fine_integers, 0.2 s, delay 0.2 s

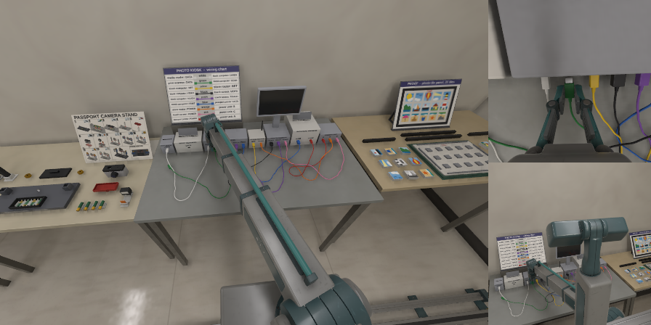R 864 254 904, 24 0 -97, 0 -100 0, 16. Base. Camera 35 162 1659, 68 -7 -73, -10 -100 0
86411,25391,90372,31156,-35,3779,1607,0,0,0

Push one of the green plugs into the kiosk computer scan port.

86596,25306,90190,31149,-36,3789,20,3,-2,4
